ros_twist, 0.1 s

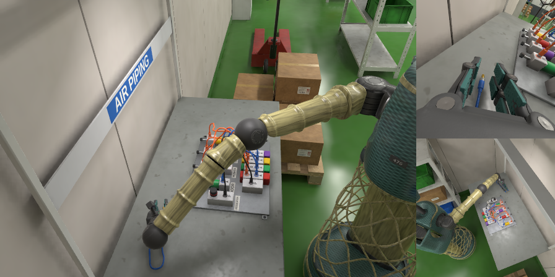R 882 -551 50, -48 -75 -45, -84 54 0, 30. Base. Camera 1186 225 1078, -45 -62 -64, -79 61 -4

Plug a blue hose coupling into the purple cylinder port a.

twist: {linear: {x: -0.002, y: 0.008, z: -0.082}, angular: {x: 0.00, y: 0.01, z: -0.05}}
gripper: {position: 0.030}
cmd_vel: {linear: {x: 0.000, y: 0.000}, angular: {z: 0.00}}
